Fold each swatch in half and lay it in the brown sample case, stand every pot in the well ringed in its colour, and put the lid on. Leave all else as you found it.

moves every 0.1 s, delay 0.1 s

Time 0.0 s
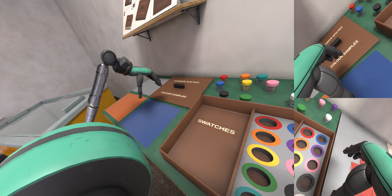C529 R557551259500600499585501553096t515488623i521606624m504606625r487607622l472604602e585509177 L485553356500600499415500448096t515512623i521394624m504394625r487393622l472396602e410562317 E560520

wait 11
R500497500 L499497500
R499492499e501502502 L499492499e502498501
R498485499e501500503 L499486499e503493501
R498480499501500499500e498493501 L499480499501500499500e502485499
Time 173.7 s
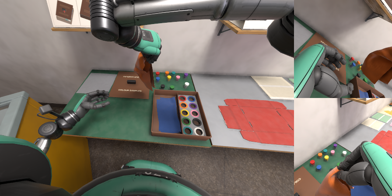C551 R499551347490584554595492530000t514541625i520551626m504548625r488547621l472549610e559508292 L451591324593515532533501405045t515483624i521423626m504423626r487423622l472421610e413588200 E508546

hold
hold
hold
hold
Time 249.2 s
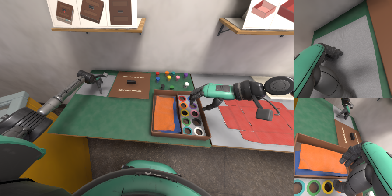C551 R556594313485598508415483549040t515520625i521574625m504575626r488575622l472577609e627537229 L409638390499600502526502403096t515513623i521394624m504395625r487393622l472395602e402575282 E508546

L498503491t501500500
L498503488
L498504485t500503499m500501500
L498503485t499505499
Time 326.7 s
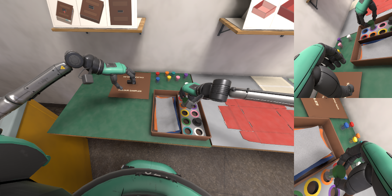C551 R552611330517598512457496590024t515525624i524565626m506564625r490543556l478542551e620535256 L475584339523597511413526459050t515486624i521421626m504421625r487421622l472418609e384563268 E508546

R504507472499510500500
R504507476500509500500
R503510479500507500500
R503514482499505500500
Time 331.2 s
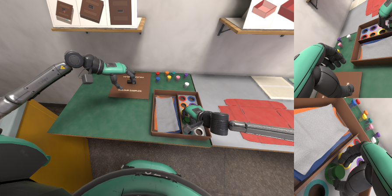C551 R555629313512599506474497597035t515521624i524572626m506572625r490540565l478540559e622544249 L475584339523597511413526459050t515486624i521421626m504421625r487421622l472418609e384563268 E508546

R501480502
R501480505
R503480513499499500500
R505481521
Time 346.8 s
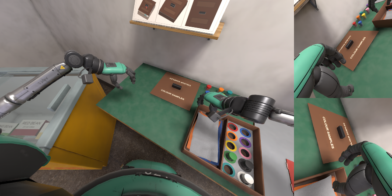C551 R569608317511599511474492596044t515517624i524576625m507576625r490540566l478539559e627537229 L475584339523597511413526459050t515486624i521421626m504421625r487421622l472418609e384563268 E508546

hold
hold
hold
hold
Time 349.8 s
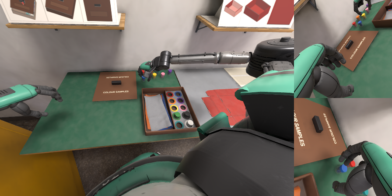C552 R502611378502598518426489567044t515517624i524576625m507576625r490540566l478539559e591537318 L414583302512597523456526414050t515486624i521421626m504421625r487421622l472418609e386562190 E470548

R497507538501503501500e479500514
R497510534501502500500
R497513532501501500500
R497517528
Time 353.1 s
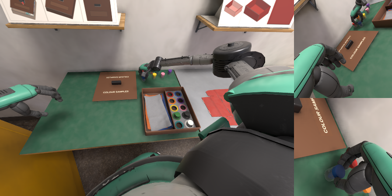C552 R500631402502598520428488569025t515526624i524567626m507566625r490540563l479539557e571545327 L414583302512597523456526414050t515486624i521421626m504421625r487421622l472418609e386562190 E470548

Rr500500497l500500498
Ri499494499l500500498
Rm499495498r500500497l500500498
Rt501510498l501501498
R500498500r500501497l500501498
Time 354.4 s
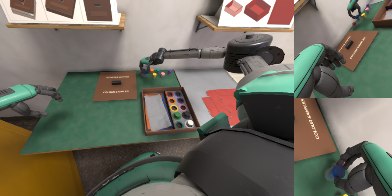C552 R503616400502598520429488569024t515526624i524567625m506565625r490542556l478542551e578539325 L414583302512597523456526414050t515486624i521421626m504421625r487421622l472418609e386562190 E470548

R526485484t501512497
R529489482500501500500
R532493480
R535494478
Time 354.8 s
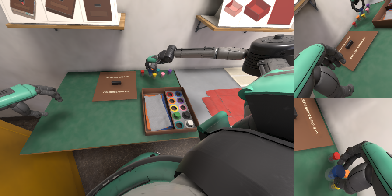C552 R513610393502598520430487570024t515526624i524566625m506565625r490543556l478542551e590536319 L414583302512597523456526414050t515486624i521421626m504421625r487421622l472418609e386562190 E470548

R537495477499501500500
R538496477
R538499476
R539501476
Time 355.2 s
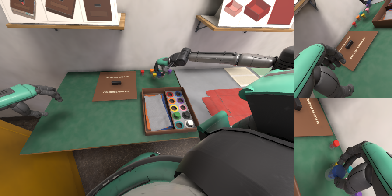C552 R528608384502598520430487571024t515526624i524566625m506565625r490543556l478542551e603536307 L414583302512597523456526414050t515486624i521421626m504421625r487421622l472418609e386562190 E470548

R540502476500501499500
R540503475e521501461
R539504475e519502462
R536505477499501500500e516503464
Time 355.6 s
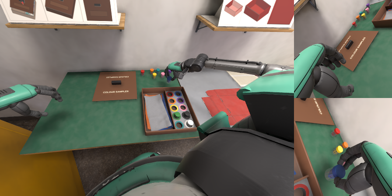C552 R545609374503598520431488571024t515526624i524566625m506565625r490543556l478542551e613536292 L414583302512597523456526414050t515486624i521421626m504421625r487421622l472418609e386562190 E470548

R532505481
R527507484
R521508487
R516509490500501500500
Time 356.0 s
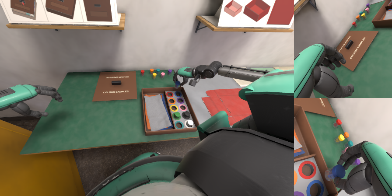C552 R557612366503598520432488572024t515526624i524566625m506565625r490543556l478542551e618536279 L414583302512597523456526414050t515486624i521421626m504421625r487421622l472418609e386562190 E470548

R512515493
R508521495t500512497m501495499
R506523497
R504522498
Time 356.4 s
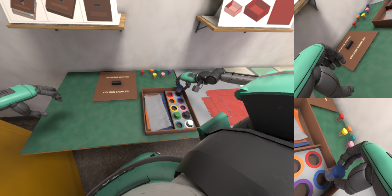C552 R562620363503598520432487572024t515526624i524566625m507565626r490543556l478542551e619536276 L414583302512597523456526414050t515486624i521421626m504421625r487421622l472418609e386562190 E470548

R502514498
hold
R500500500
hold
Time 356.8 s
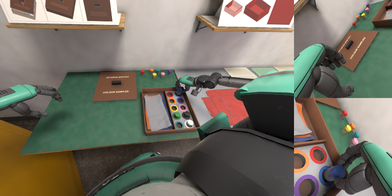C552 R562623363503598520432488572024t514526624i524566625m507565626r490543556l478542551e619536277 L414583302512597523456526414050t515486624i521421626m504421625r487421622l472418609e386562190 E470548

R500500500499500500500
R500501500498500500500
R500501500497500501500
R500502501
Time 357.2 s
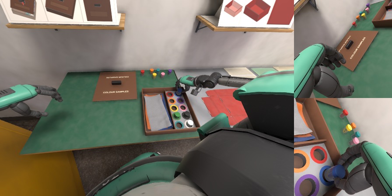C552 R562624363503598518432489573024t514526624i524566625m507565626r490543556l478542551e619536278 L414583302512597523456526414050t515486624i521421626m504421625r487421622l472418609e386562190 E470548

R500502501499500500500
R500503500
R500504499
R500506500
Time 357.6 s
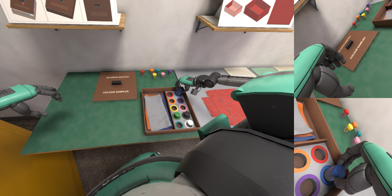C552 R562625363503599516432490573024t514526624i524566625m507565626r490543556l478542551e618535280 L414583302512597523456526414050t515486624i521421626m504421625r487421622l472418609e386562190 E470548

R500507500
R500506500t502512497m499495498
R500504500
hold
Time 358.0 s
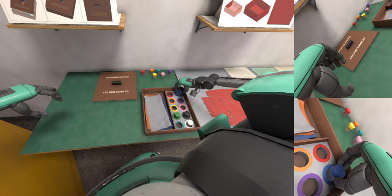C552 R562627363502599517432489573024t515526624i524566625m507565625r490543556l478542551e618536281 L414583302512597523456526414050t515486624i521421626m504421625r487421622l472418609e386562190 E470548

hold
hold
hold
hold
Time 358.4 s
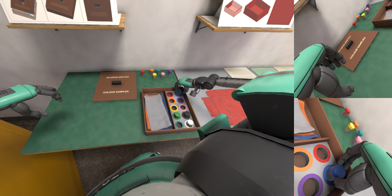C552 R562627363502598517432489573024t515526624i524566625m506565625r490543556l478542551e618536281 L414583302512597523456526414050t515486624i521421626m504421625r487421622l472418609e386562190 E470548

hold
hold
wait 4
R501500500e501503498
R501499499t500510498i499495499m500497499
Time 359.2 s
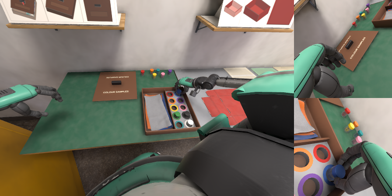C552 R562627363502598517432489573024t515526624i524566625m506565625r490543556l478542551e618536281 L414583302512597523456526414050t515486624i521421626m504421625r487421622l472418609e386562190 E470548

Rt500503500i500498500m500499500
R500499500t500499500i500501500m500501500
Rt500499500i500501500m500501500
Rt500498500i500502500m500502500
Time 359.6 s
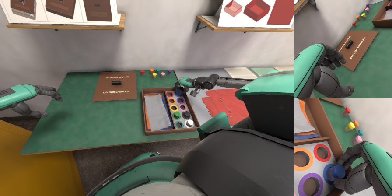C552 R562627363503599516432490573027t515524625i524567625m506566625r490543556l478542551e618537280 L414583302512597523456526414050t515486624i521421626m504421625r487421622l472418609e386562190 E470548

Ri500502500m500502500
hold
Rm500502500
hold
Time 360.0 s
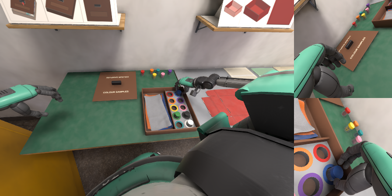C552 R562627363503599516432490573030t515523625i524570625m506568625r490543556l478542551e618537280 L414583302512597523456526414050t515486624i521421626m504421625r487421622l472418609e386562190 E470548

Ri500499500
hold
Rm500501500
hold
R500498500
R500493500
R500487500m500501500r500499502l500499501
R499484500i500501500r500498503l500499503
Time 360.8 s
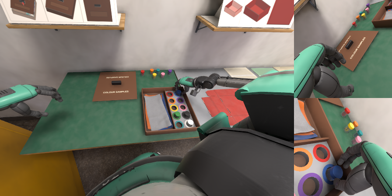C552 R562626363503599516432490573031t515523625i524569625m506569625r490543556l478542551e618536280 L414583302512597523456526414050t515486624i521421626m504421625r487421622l472418609e386562190 E470548

R498484501t500501500r500498507l500499503
R494485507499499500500r500500504l501499505
R489486513499498500500t500500499i500501500m500501500r500500502
R484488518499498500500r500500502l500500503
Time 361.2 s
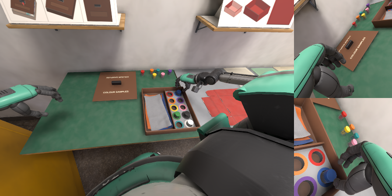C552 R561619365503599516432490572031t515524625i524570625m506570625r490542562l478540556e618535280 L414583302512597523456526414050t515486624i521421626m504421625r487421622l472418609e386562190 E470548

R483489520500497500500t500498500i500502500m500502500l500500502
R481490522500497500500r500500502
R481491522499496499500t500498500i500502500m500502500r500500502l500500501
R480492523499496499500t500499500l500500501
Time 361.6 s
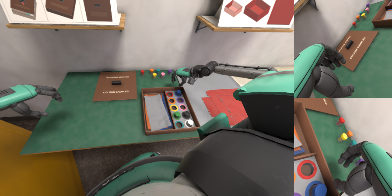C552 R555615372502599515429491570034t515522624i524571625m506571625r490541564l478540558e616536286 L414583302512597523456526414050t515486624i521421626m504421625r487421622l472418609e386562190 E470548

R480494524499496500500t500498500i500502500m500502500
R479495525500496500500r500499501
R479496525499496499500t500498500i500502500m500502500l501499501
R478497525499496499500r500499501
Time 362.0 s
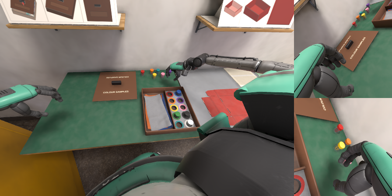C552 R546613382502599514425492566038t515520624i524573625m506573625r490541565l478540559e610536298 L414583302512597523456526414050t515486624i521421626m504421625r487421622l472418609e386562190 E470548

R478499525499495500500t500498500i500502500m500502500
R478502525500495500500
R478503526500496499500t500498500m500502500
R479503525500496499500m500501500e473500526
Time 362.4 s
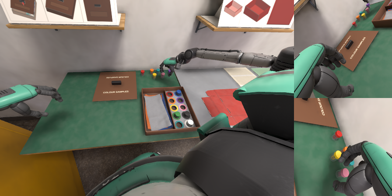C552 R537613392502599512421494561042t515519624i524575625m506575625r490540566l479539560e601537309 L414583302512597523456526414050t515486624i521421626m504421625r487421622l472418609e386562190 E470548

R480503523499496500500
R482504521500496500500
R484506518499497499500
R487508516500498499500
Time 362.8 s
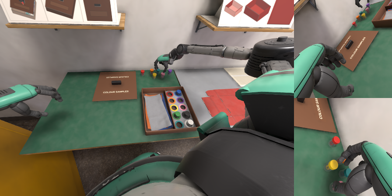C552 R529614402502599511417496556043t514518624i524576625m506576625r490540566l479539560e590537318 L414583302512597523456526414050t515486624i521421626m504421625r487421622l472418609e386562190 E470548

R489510514500498500500
R491514511
R491515510
R493515508500499500500
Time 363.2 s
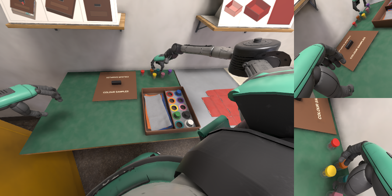C552 R524619408503599510416497554043t514518624i524576625m506576625r490540566l479539560e582541323 L414583302512597523456526414050t515486624i521421626m504421625r487421622l472418609e386562190 E470548

R494514506
R497509504
hold
hold
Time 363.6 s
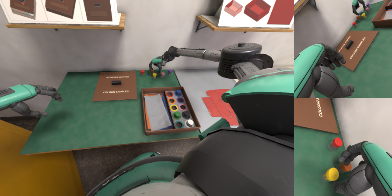C552 R522624410502599510415497553043t514518624i524576625m506576625r490540566l479539560e576545325 L414583302512597523456526414050t515486624i521421626m504421625r487421622l472418609e386562190 E470548

hold
R500503500
R500508500
R500512500
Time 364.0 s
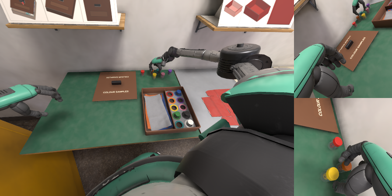C552 R522625411503599510415497553043t514518624i524576625m506576625r490540566l479539560e576545326 L414583302512597523456526414050t515486624i521421626m504421625r487421622l472418609e386562190 E470548

R500513500
R500512500
R500510500
R500506500
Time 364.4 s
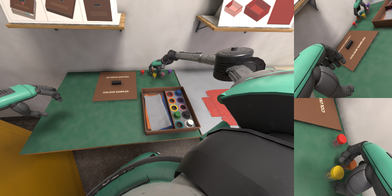C552 R522630411503599510415497553043t514518624i524576625m506576625r490540566l479539560e574548326 L414583302512597523456526414050t515486624i521421626m504421625r487421622l472418609e386562190 E470548

hold
hold
Rt501503500i500497500m500497500
Rt501505500i500495500m500495500
Ri500495500m500495500
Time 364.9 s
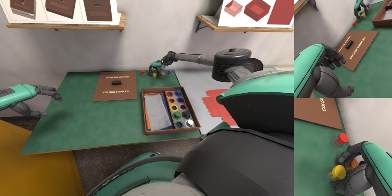C552 R522631411503599510415497553041t515519624i524574625m506575625r490540566l479539560e573549326 L414583302512597523456526414050t515486624i521421626m504421625r487421622l472418609e386562190 E470548

Rt500504500i500494500m500495500
Rt500504500i500494500m500495500
Rt500504500i500494500m500495500
Rt500504500i500494500m500495500
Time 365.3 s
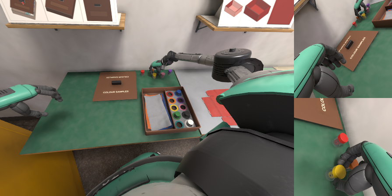C552 R522631411503599510415497553029t515524624i524567626m506568625r490540566l479539560e573549326 L414583302512597523456526414050t515486624i521421626m504421625r487421622l472418609e386562190 E470548

Rt500499500i499499500m500495500
Rm500495500
Rt500504499i499496499m500499499
Rt501511498i500494499m500499499r500500498l500501498
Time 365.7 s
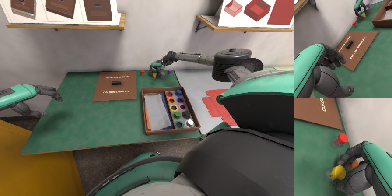C552 R522631411502599511415497553027t515523625i524565626m506564626r490540566l479539560e573549326 L414583302512597523456526414050t515486624i521421626m504421625r487421622l472418609e386562190 E470548

Rt501512498i500494499r500500497l501500497
Rm500498499l501500497
Ri499494498m500497499r500500497l501500497
Rr500500497
Ri498493498m500496499r500500497l500500498
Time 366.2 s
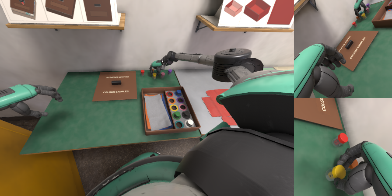C552 R522631411503599510415497553025t515525624i524565626m507565625r490540562l479539556e573549326 L414583302512597523456526414050t515486624i521421626m504421625r487421622l472418609e386562190 E470548

Rr500500497l500500498
R500498500t501510498l500500498
R500492500i499493498r500501497l500501498
R500484500l500501498
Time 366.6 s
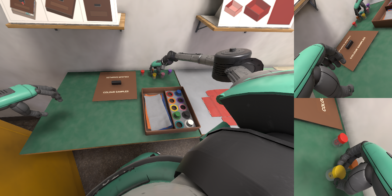C552 R522631411503599510415497553025t515525624i524565626m507564625r490540559l479539553e573549326 L414583302512597523456526414050t515486624i521421626m504421625r487421622l472418609e386562190 E470548

R500478500e507486500
R500475499e509483498
R502473494500501500500r499501499l500501499
R504472488500502500500
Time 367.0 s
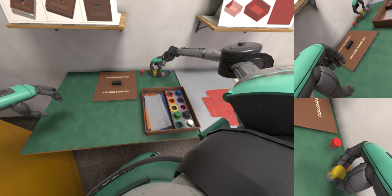C552 R522622410503599511415496553025t515525625i524565626m507564625r490541557l479540552e576544326 L414583302512597523456526414050t515486624i521421626m504421625r487421622l472418609e386562190 E470548

R507475482500502500500t501512497r500501499l500501499
R509479477500503500500t502513497i499492498m499496498r500502499
R510485473500503500500
R511489470499503500500
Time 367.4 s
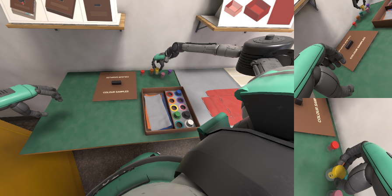C552 R525612401503599511418496557024t515525624i524565626m506564625r490543556l478542551e589537319 L414583302512597523456526414050t515486624i521421626m504421625r487421622l472418609e386562190 E470548

R513493466499503500500
R514494463499504500500
R515495459500504500500
R516496457500504500500
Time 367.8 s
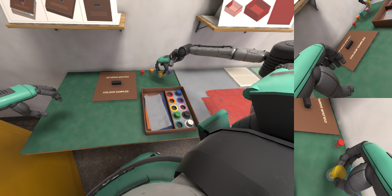C552 R530610388503599511420496560024t515525624i524565626m506564625r490543556l478542551e599535311 L414583302512597523456526414050t515486624i521421626m504421625r487421622l472418609e386562190 E470548

R516498457499504500500
R516499458499504500500
R516501457499503500500
R516502456499503499500e520505460 Le500500500
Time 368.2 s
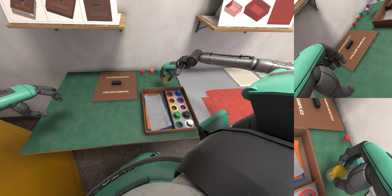C552 R536609371504599511424496565024t515525624i524565626m506564625r490543556l478542551e610536297 L414583302512597523456526414050t515486624i521421626m504421625r487421622l472418609e386562190 E470548

R516503455499504499500e518506458
R516503456500504500500e515506456
R516504458499504500500
R514505461499503500500
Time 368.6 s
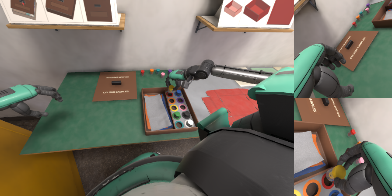C552 R544610351505599510428496569024t515525624i524565626m506564625r490543556l478542551e619538276 L414583302512597523456526414050t515486624i521421626m504421625r487421622l472418609e386562190 E470548

R512506467499503500500
R510507472500503500500t501510498m501497499
R508508478499503500500t501511497e502500477
R506509483499502500500t500509498i498493498m501498499e501503482
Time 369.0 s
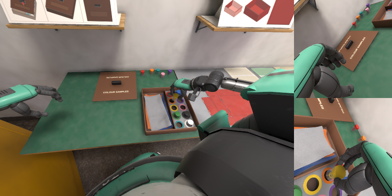C552 R548612340505599510431496572024t515525624i524565626m506564625r490543556l478542551e621537265 L414583302512597523456526414050t515486624i521421626m504421625r487421622l472418609e386562190 E470548

R505515488500502500500
R503520492500501500500
R502524494t501509498
R501522496
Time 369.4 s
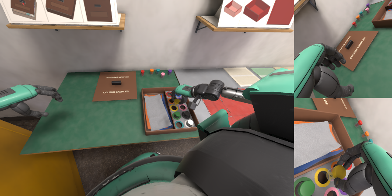C552 R549619335505599510432496574024t515525624i524565626m507565625r490543556l478542551e621539260 L414583302512597523456526414050t515486624i521421626m504421625r487421622l472418609e386562190 E470548

R502514498500501499500
hold
R500500499
hold
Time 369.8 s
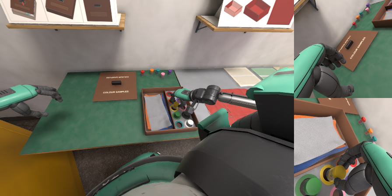C552 R550624334506599510433497574025t515525624i524565626m507565625r490543556l478542551e621541261 L414583302512597523456526414050t515486624i521421626m504421625r487421622l472418609e386562190 E470548

hold
R500500501496500504500
R499500501493500506500
R499500501494500505500
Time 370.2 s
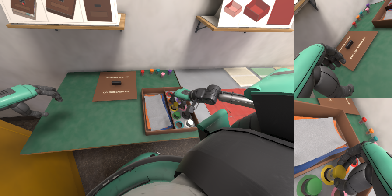C552 R549624334502600505433498574025t515525624i524565626m507565625r490543556l478542551e621538263 L414583302512597523456526414050t515486624i521421626m504421625r487421622l472418609e386562190 E470548

R499501500
R500502500
R500503500
R500505500
